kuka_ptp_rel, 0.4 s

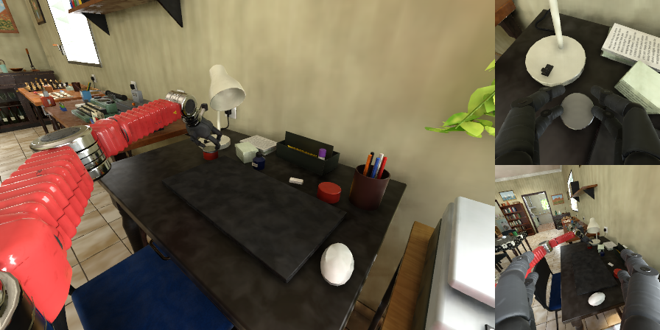R joints 95 39 -25 117 -71 65 -77, 445 -47 1184, 16 97 -17, 97 -19 -15, 126, tips 18 -74 147, 18 74 147, -18 74 147, -18 -74 147. L joints 104 70 -81 58 -100 57 -81, 688 717 829, 60 22 -77, 34 -94 0, 38, tips 18 27 147, 18 -27 147, -18 -30 147, -18 31 147. Torso joints 210. Camera 174 61 1157, 66 59 -47, 67 -75 0

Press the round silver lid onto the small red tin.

L: GRIP(47.9)
L: SET_thumb({thumb_x 0.0, thumb_y 5.6, thumb_z 0.1})
L: SET_index({index_x 0.0, index_y -5.7, index_z -0.1})
L: SET_middle({middle_x 0.0, middle_y -4.1, middle_z 1.5})
L: SET_ring({ring_x 0.0, ring_y 3.4, ring_z 1.5})
